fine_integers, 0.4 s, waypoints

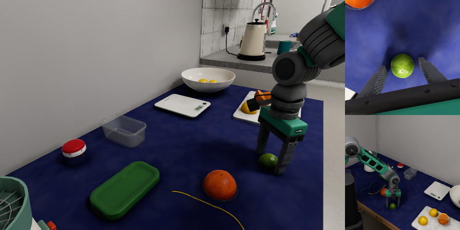R 17 -399 18, 0 0 -100, -30 -95 0, 74. Camera 457 -169 388, -42 -77 -47, -87 49 -2
1673,-39885,1827,-31049,4725,2,7383

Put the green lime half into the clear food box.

1621,-39884,1870,-31063,4587,-36,4583
